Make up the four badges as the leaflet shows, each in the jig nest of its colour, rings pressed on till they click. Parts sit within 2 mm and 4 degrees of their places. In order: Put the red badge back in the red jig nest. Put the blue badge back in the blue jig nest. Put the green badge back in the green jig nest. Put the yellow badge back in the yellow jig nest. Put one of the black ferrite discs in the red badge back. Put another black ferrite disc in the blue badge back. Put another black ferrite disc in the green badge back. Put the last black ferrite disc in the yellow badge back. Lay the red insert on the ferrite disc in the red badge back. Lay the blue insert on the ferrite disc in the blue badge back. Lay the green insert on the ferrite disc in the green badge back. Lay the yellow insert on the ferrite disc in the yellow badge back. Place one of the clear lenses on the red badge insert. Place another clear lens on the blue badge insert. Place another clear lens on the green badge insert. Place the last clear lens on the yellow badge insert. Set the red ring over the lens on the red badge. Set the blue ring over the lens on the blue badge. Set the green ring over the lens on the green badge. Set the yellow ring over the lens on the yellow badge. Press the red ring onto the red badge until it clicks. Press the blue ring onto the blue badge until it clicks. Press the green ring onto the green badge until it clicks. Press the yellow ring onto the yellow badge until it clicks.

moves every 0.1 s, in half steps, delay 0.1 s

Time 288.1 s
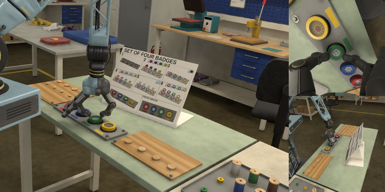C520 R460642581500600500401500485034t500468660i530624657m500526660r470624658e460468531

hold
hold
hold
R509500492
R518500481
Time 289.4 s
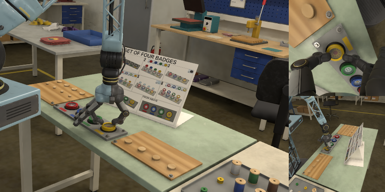C520 R476644565500600500401500485030t500472658i530624657m500526660r470624658e470468519

R500516500t500499500
R500518500t500501500i500498502m500496500r500499501
R500520500t500504499i500493506m500492498r500496504
R500520500t500507498i500493506m500487496r500492507
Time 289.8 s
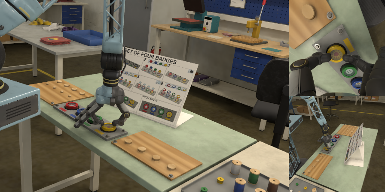C520 R476645565500600500401500485030t500473656i530623658m500526658r470624658e469469521

R499520499i500492506m500488497r500491507
Rt500505501i500492506m500494500r500492506
R493510498t500501503i500492506m500502502r500492506
R492504500t500499504i500492505m500505503r500492505
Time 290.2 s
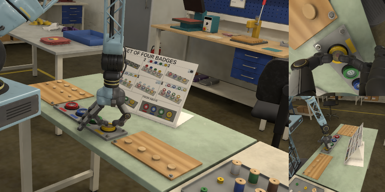C520 R477646565501600500401501485013t500477652i530615665m500514654r470614666e469469521

R493500498i500492505m500507503
R493494498t500498503i500495503m500506503r500498501
R494488500t500498502i500497501m500505502r500499500
R499484501i500502499m500504502r500501499
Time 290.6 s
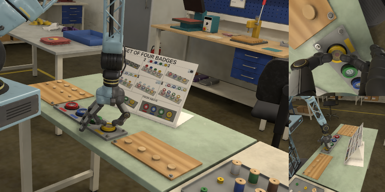C520 R476644565500600500401500485022t500475656i530605671m500520658r470607670e469468520

R500486500t500498501i500516489m500504501r500515489
R500492500t500497501
R500496500t500498501i500514489m500502501r500514489
Ri500508493r500507494
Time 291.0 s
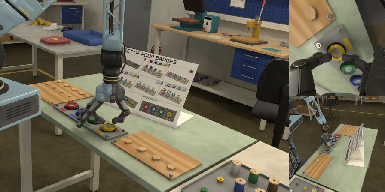C520 R476642565500600500401500485028t500473657i530618662m500525659r470619661e469467518

hold
hold
R500488500
R500474500t500499500m500501500
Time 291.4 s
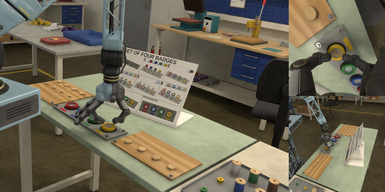C520 R476642565500600500401500485030t500472658i530624657m500525660r470624657e469467518

R497452497t500495500m500505500
R496434496t500492500m500508500
R492422491t500490504m500511504
R488416487t500488509m500511509
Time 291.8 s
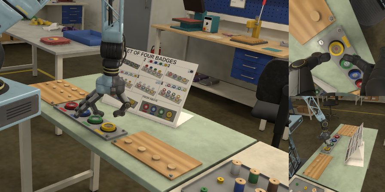C520 R475632564500600500401500485037t500469658i530625657m500529660r470624657e466460510

R485422484t500489513m500509512
R483434485t500488514m500510513
R488454490t500489510m500510509
R493472493
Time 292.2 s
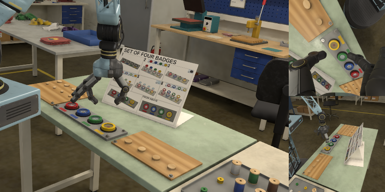C520 R472614561500600500401500485070t500452673i530625657m500546676r470624657e456448497

R496488496
hold
R500500500
hold
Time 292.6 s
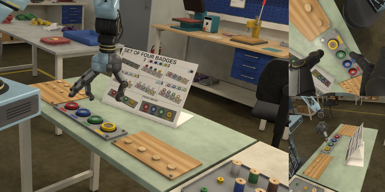C520 R471611560500600500401500485081t500446676i530625657m500551678r470624657e455447495

hold
hold
hold
hold
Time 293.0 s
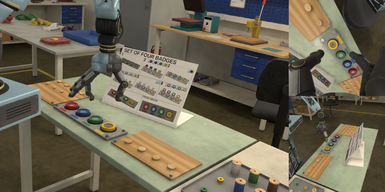C520 R471611560500600500401500485080t500447676i530625657m500551678r470624657e455447495

hold
hold
hold
hold
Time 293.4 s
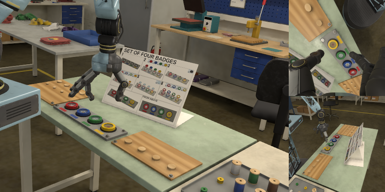C520 R471611560500600500401500485080t500447676i530625657m500551678r470624657e455447495

done
